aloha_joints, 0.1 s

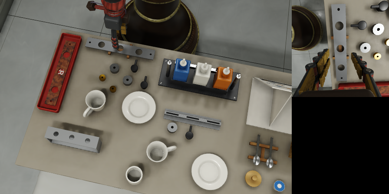R joints -17 14 37 104 0 25 -96, 487 136 101, 1 0 -100, 93 38 1, 55. Torso joints 255. Camera 964 582 1221, -29 -19 -94, -57 82 0
[-0.288, 0.242, 0.638, 1.809, -0.004, 0.441, -1.667, 0.42, 0.255]

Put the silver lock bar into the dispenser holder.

[-0.285, 0.255, 0.647, 1.803, 0.005, 0.426, -1.675, 0.42, 0.255]
